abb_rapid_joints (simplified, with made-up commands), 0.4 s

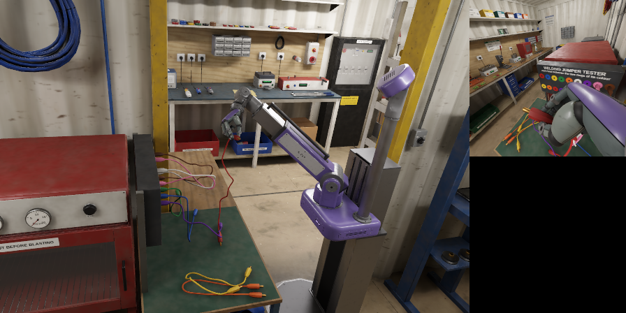R joints 31 126 118 57 -107 2, 546 -79 535, -15 68 -71, 98 18 -4, 15, tips 15 32 122, 24 63 123, 6 61 123, -8 29 64, -17 31 56. Torso joints 703. Base. Camera 988 1286 1157, -28 -85 -45, -96 28 8
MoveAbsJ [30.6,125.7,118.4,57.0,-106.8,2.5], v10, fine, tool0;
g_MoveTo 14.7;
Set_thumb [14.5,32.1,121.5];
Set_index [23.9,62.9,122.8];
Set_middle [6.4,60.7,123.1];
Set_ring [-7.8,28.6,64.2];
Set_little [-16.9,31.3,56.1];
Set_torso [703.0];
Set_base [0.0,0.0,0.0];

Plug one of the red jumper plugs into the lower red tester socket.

MoveAbsJ [35.4,132.1,189.8,64.7,-110.3,11.4], v800, fine, tool0;
g_MoveTo 0.0;
Set_thumb [19.1,60.9,108.2];
Set_index [21.2,47.3,118.4];
Set_middle [5.6,45.8,115.8];
Set_ring [-7.9,28.6,63.5];
Set_little [-16.3,31.1,57.5];
Set_base [0.1,0.0,0.0];
